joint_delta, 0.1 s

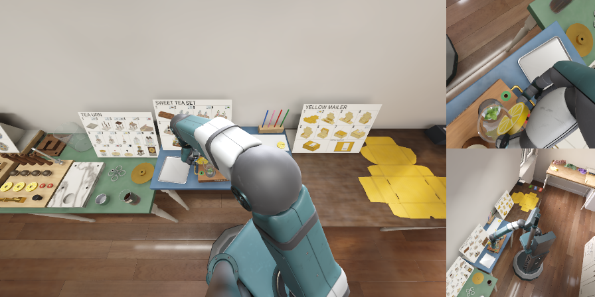R joints -83 38 86 56 -61, 149 518 184, 49 -35 -80, -64 47 -60, 32, tips 15 13 124, 15 76 126, 6 43 71. Torso joints 674. Base. Head 44 57. Camera -10 222 792, 38 38 -84, 70 -71 0

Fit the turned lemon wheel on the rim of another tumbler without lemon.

R494477517507415497t500502500i500498500m500500500 B500500500
